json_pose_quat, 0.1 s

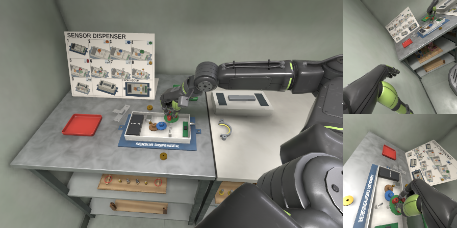R 444 -303 892, 1 1 -100, 92 40 1, 0, tips 15 38 125, 16 56 126, 6 44 68, -10 40 60, -21 40 54. L 267 414 1075, 0 0 -100, -85 53 0, 96, tips 15 12 123, 21 -106 124, 4 -106 125, -13 -107 122, -28 -104 102. Base. Head -36 45. Camera 86 -47 1340, 57 -41 -71, -59 -81 0
{"right": {"position": [0.444, -0.303, 0.892], "rotation": [0.003, 0.547, 0.837, 0.007], "gripper": 0.000, "thumb": [0.015, 0.038, 0.125], "index": [0.016, 0.056, 0.126], "middle": [0.006, 0.044, 0.068], "ring": [-0.010, 0.040, 0.060], "little": [-0.021, 0.040, 0.054]}, "left": {"position": [0.267, 0.414, 1.075], "rotation": [0.001, 0.487, -0.874, -0.001], "gripper": 0.096, "thumb": [0.015, 0.012, 0.123], "index": [0.021, -0.106, 0.124], "middle": [0.004, -0.106, 0.125], "ring": [-0.013, -0.107, 0.122], "little": [-0.028, -0.104, 0.102]}, "base": [0.000, 0.000, 0.000], "head": [-0.628, 0.788]}

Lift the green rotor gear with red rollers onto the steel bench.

{"right": {"position": [0.461, -0.329, 0.907], "rotation": [0.003, 0.578, 0.816, 0.007], "thumb": [0.015, 0.043, 0.123], "index": [0.017, 0.050, 0.125], "middle": [0.006, 0.044, 0.067], "ring": [-0.010, 0.041, 0.059]}, "left": {"rotation": [0.000, 0.487, -0.874, -0.001]}, "head": [-0.625, 0.788]}
